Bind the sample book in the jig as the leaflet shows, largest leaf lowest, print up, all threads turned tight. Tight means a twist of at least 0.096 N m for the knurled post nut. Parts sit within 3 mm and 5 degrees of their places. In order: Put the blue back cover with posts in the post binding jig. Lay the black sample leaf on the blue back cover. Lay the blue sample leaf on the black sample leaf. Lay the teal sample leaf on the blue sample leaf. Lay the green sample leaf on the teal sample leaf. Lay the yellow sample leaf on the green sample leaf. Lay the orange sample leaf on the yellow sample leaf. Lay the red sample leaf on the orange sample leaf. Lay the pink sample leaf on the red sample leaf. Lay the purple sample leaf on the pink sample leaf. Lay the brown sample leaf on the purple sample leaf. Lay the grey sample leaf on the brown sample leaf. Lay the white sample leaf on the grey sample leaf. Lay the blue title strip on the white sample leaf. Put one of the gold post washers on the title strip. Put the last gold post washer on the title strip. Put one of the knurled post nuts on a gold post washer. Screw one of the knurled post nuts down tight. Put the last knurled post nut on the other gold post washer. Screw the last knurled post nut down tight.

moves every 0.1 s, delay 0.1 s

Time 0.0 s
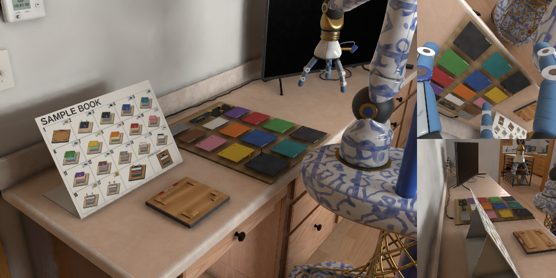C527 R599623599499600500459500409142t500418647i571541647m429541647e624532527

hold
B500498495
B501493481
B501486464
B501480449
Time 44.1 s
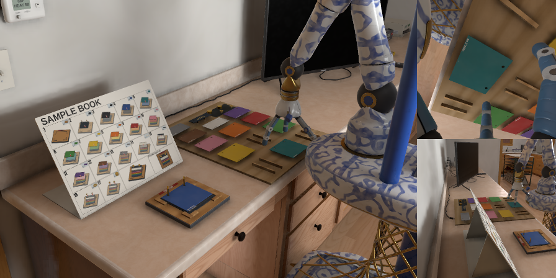C527 R568668580500600500423500564142t500388626i569540647m431540647e604535562

R510500509
hold
hold
hold
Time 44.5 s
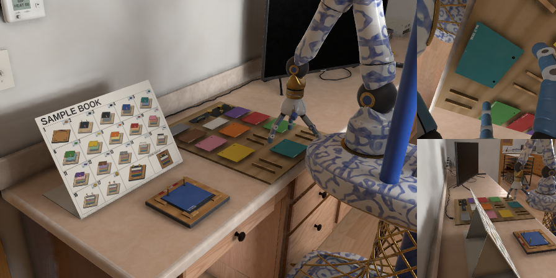C527 R571668583500600500423500564142t500388626i569540647m431540647e606535562

hold
R500510501
R500519501
R499520501
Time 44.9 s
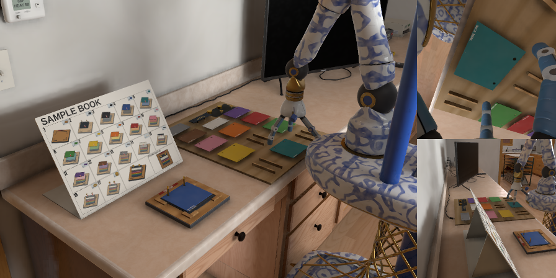C527 R571672584501600500424500565142t500388626i569540647m431540647e602537566

R500516500
R500512500
R500509499
hold
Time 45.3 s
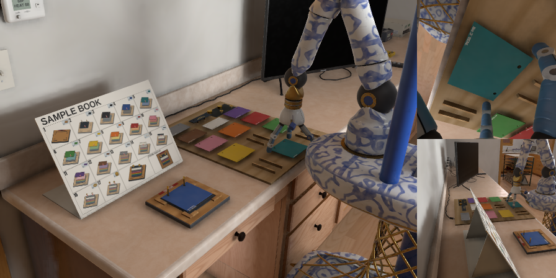C527 R571678584501600500424500564142t500388626i569540647m431540647e598539569

R500501500
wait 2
Ri498499499m501499499
Ri488493503m511494503
Ri487493503m512493503
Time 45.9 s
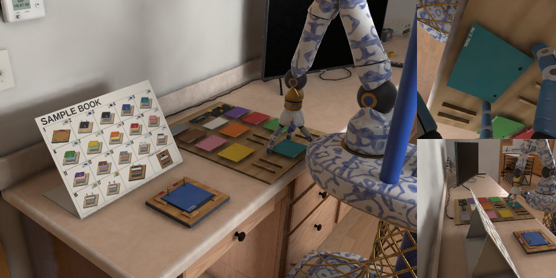C527 R571678584500600500424500564142t500388626i569539647m431540647e596540570

Ri487493503m512493503
Ri486493502m512493502
Ri483493502m515494502
Ri484495502m515496502
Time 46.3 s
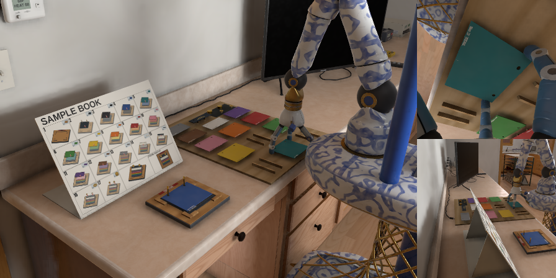C527 R571678584500600500424500564142t500388626i561533649m437533649e596540570

Ri485498502m515498502
hold
hold
R500494500
R500487500
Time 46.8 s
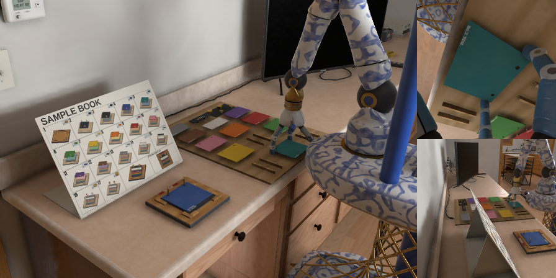C527 R571677584500600500424500564142t500388626i561531649m438532649e597539569

R501481500
R500477500
R500477500
R500480500
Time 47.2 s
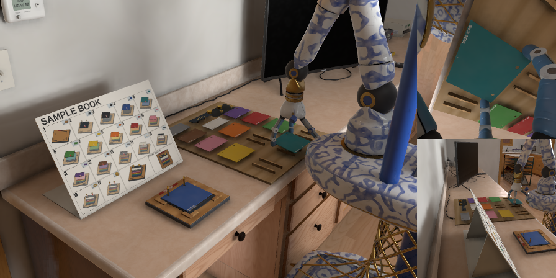C527 R571668584500600500424500564142t500388626i561531649m438532649e606535563

R500489501
hold
R499500500
hold
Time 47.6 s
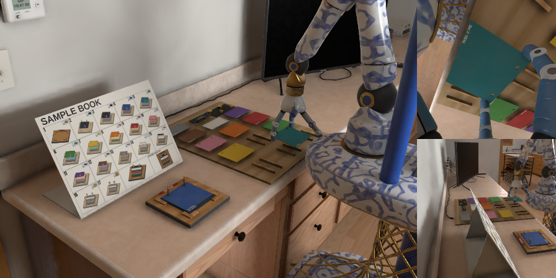C527 R571665584500600500424500564142t500388626i561531649m438532649e608534560

R499500499
R491500492
R480499484
R470499476499500499500
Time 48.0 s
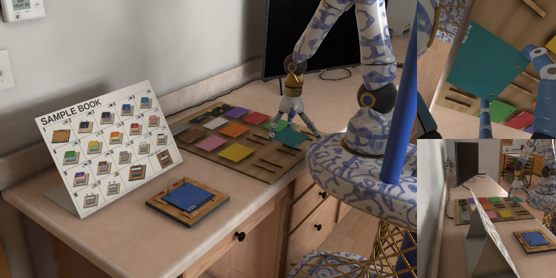C527 R568665581500600500424500564142t500388626i561531649m438532649e607534560

R464499470
R461499467
R460498466499500500500e479508500
R460499466e477509501
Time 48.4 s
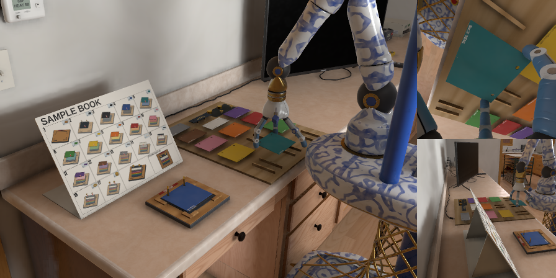C527 R552665568502600500424502564142t500388626i561531649m438532649e599536559

R460499467499500500500
R460499467
R460499467499499500500
R460499466
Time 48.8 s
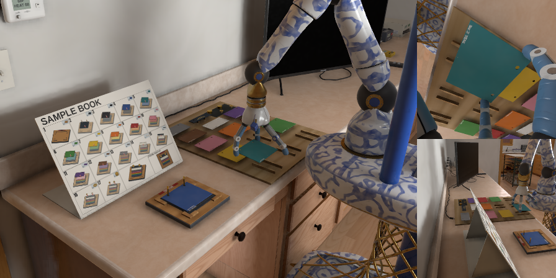C527 R533664552503600499423503564142t500388626i561531649m438532649e585542558

R460499466499500500500
R459499466
R460499467499500500500
R460499467
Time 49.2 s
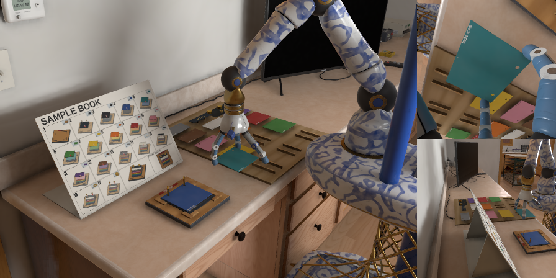C527 R517664539504600498423505564142t500388626i561531649m438532649e576547555

R460499467499500500500
R460499467
R459499467
R459500467499500501500
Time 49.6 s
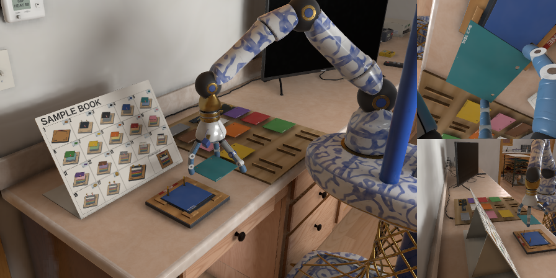C527 R499663524506600497424506564142t500388626i561531649m438532649e563557549

R461502467499500500500
R467504472
R475506480
R485507488
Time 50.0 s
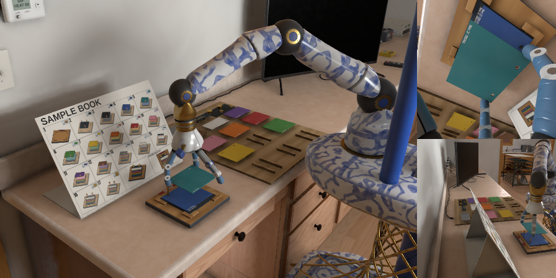C527 R483665511507600496424508564142t500388626i561531649m438532649e550574539

R492507494
R497506498
R499505500
R500504500
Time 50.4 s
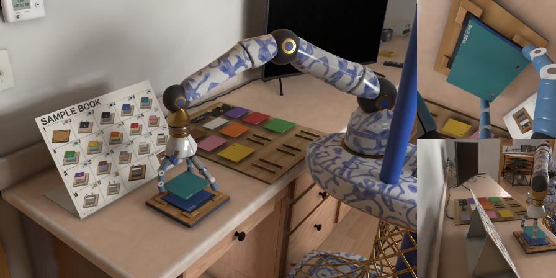C527 R481668509506600496424507564142t500388626i561531649m438532649e549577537

R500503501
R500503500
R500503500
hold
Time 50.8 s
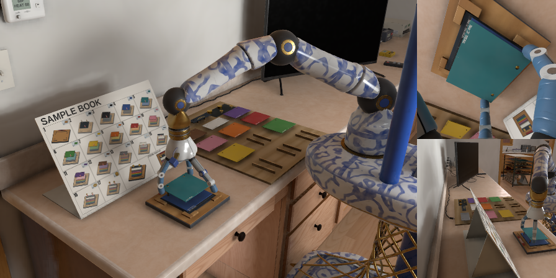C527 R481669509506600496424507564142t500388626i561531649m438532649e548578537

hold
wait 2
R501502500
R501503500
R500503500
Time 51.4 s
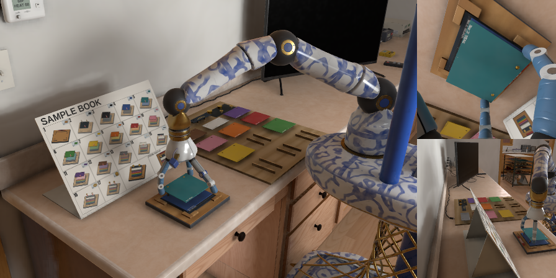C527 R481670509506600496424507564142t500388626i561531649m438532649e548578537

R500503500
R500502500
R500502500
hold
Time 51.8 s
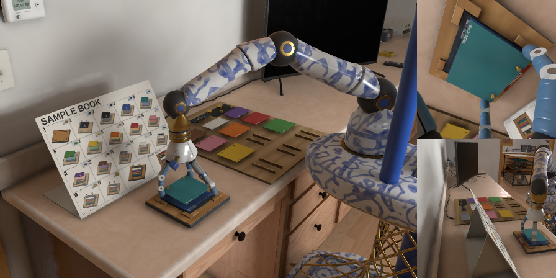C527 R481671509506600496424507564142t500388626i561531649m438532649e548578537

hold
hold
R501502500
R501504500
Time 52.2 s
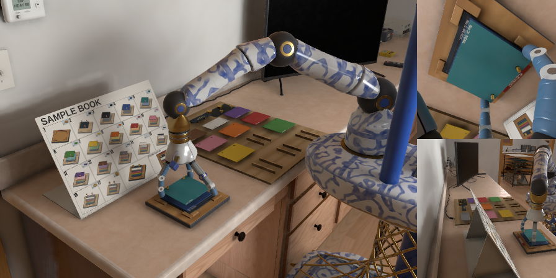C527 R481671509506600496424507564142t500388626i561531649m438532649e548579537

R500505500
R500505500
R500505500
R500504501
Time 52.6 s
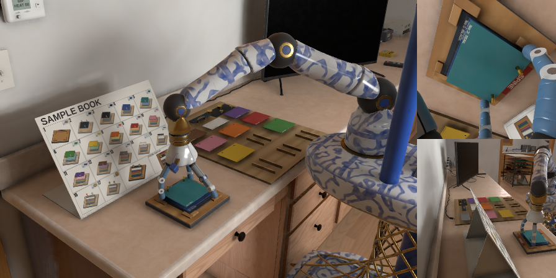C527 R481674509506600496424507564142t500388626i561531649m438532649e547580537

hold
R500500500
hold
hold
Ri503501501m497501501
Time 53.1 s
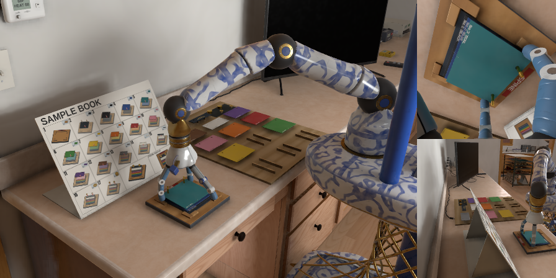C527 R481675509506600496424507564142t500388626i561531649m438532649e547580537

Ri500500502m500500502
Ri498499502m502499502
Ri499500502m501500502
Ri502501501m498502500
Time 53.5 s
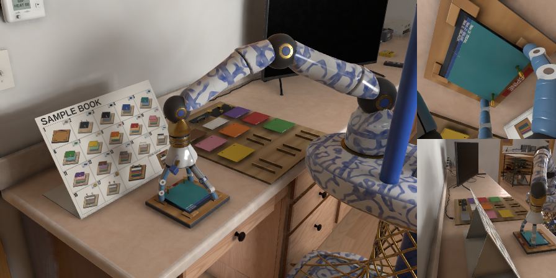C527 R481674509506600496424507564142t500388626i562532651m436532651e547580537

Ri505503499m494504498
Ri511507496m493505497
Ri516511492m495503498
Ri511507494m498501499
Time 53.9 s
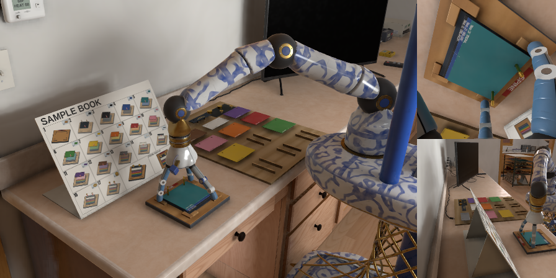C527 R481675509506600496424507564142t500388626i570537649m430537649e547580537

Ri500502499m500501499
Rm501502499
Ri494499502m501503499
Ri495499501
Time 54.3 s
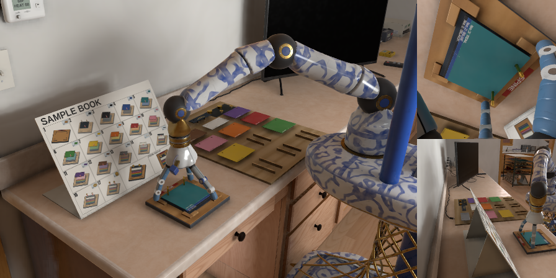C527 R481675509506600496424507564142t500388626i573541646m431539648e547580537

R501496500500500501500
R501491500e503494503
R500484500501500502500e505490502
R500479500502500503500e507486500
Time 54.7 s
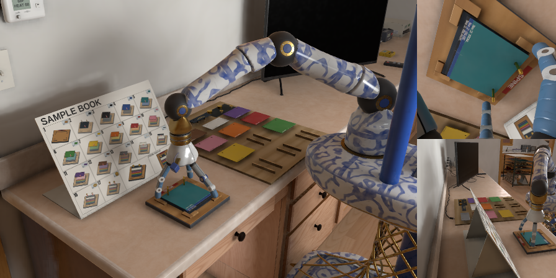C527 R481672509505600496423506564142t500388626i570540647m431540647e548579538

R503478498503500503500
R505482497502500503500
R503490497
hold
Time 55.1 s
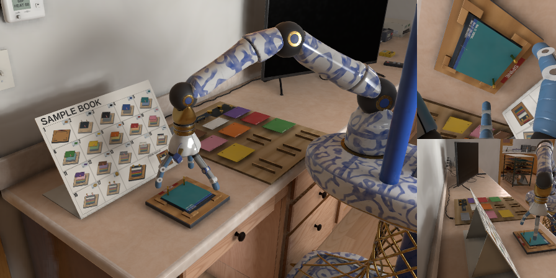C527 R482664508500600499423500564142t500388626i570540647m431540647e552571537

R500500500
R500500500501500500500
hold
hold
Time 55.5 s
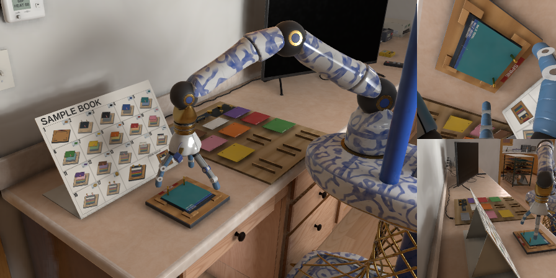C527 R482664508500600500423500564142t500388626i570540647m431540647e552571537

hold
hold
R508500511
R516500523
R524500534
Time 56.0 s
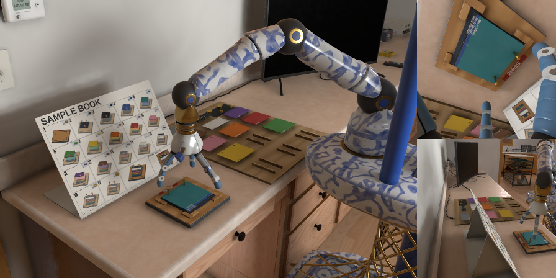C527 R484664511500600500423500564142t500388626i570540647m431540647e553570538

R529501541
R531501544
R532500545
R531500544
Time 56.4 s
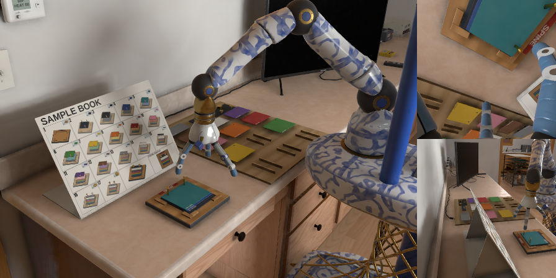C527 R499664531499600500423499564142t500388626i570540647m431540647e564556549

R531501545
R531501544
R532501544500500499500
R531501544
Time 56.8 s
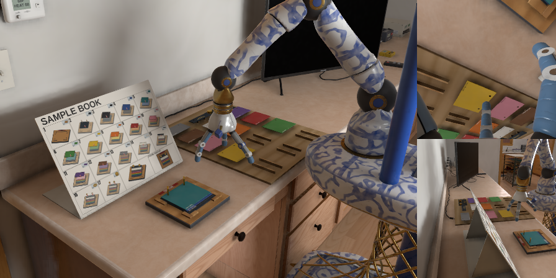C527 R511665548499600500423499564142t500388626i570540647m431540647e571550556

R531501545500500499500
R531501545
R531501545
R531501545e520494519
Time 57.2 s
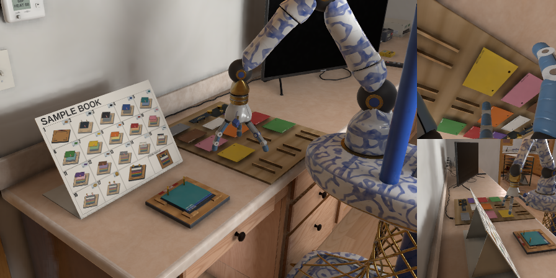C527 R524666568499600500423500564142t500388626i570540647m431540647e581546563

R532501544
R532501545
R531502544
R531502544
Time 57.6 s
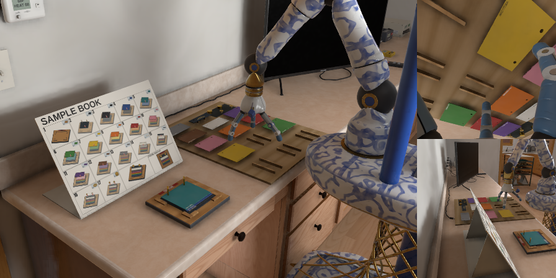C527 R540667590499600500423500564142t500388626i570540647m431540647e592543573

R531501545
R531501544
R531501544
R531501544
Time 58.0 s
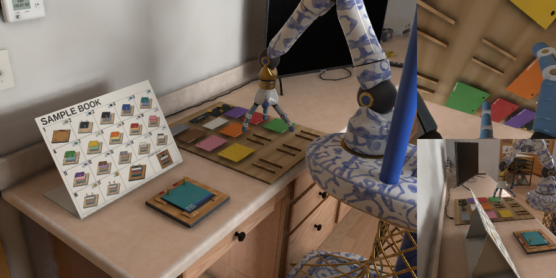C527 R554667609500600500423500564142t500388626i570540647m431540647e599543580

R531502544
R529502541
R525501536
R520500529
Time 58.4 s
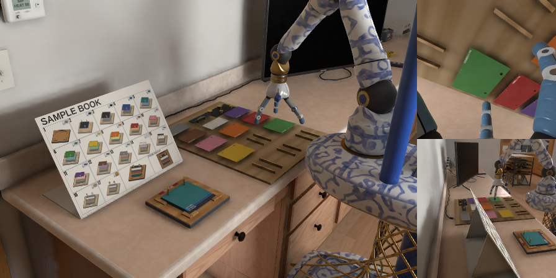C527 R565668625500600500423500564142t500388626i570540647m431540647e604545585

R515501521
R508500511
hold
hold
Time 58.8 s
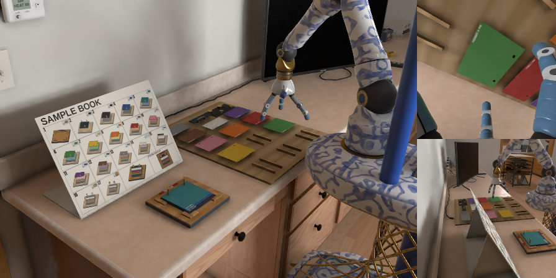C527 R571668632500600500423500564142t500388626i570540647m431540647e607546589

hold
R499510499
R498519498
R498521499
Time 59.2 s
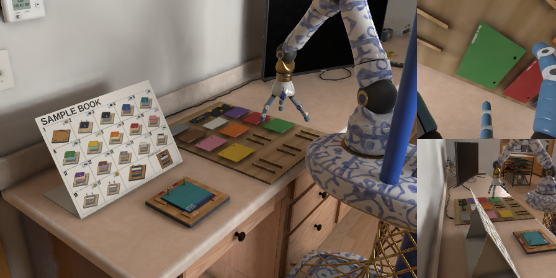C527 R570672632500600500423500564142t500388626i570540647m431540647e605548591

R499517499
R500512500
R500508500
R500504500
